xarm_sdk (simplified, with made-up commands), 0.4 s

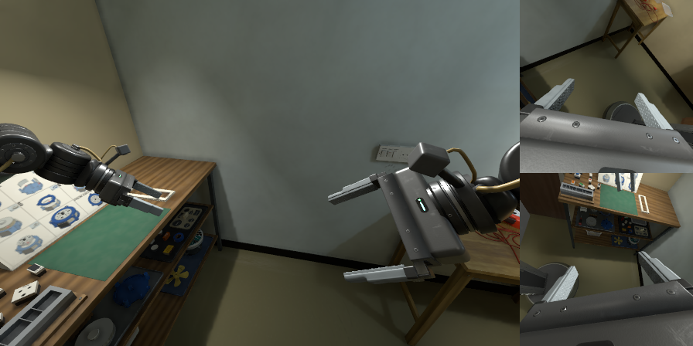R 378 -88 383, 21 73 -65, 91 10 40, 110. L 536 351 277, 31 -67 -67, -80 -57 20, 110. Base. Camera 140 11 613, 86 12 -49, 14 -99 0
right.set_servo_cartesian([377.7, -88.3, 383.0, 148.5, -39.9, 117.7])
right.set_gripper_position(850)
left.set_servo_cartesian([535.6, 351.0, 277.1, 163.3, -45.5, -42.5])
left.set_gripper_position(850)
base.move(0.0, 0.0, 0.0)

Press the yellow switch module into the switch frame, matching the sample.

right.set_servo_cartesian([377.5, -86.2, 382.9, 148.6, -39.8, 117.6])
left.set_servo_cartesian([534.4, 352.5, 277.0, 163.3, -45.6, -42.4])
base.move(16.5, 0.3, 2.6)
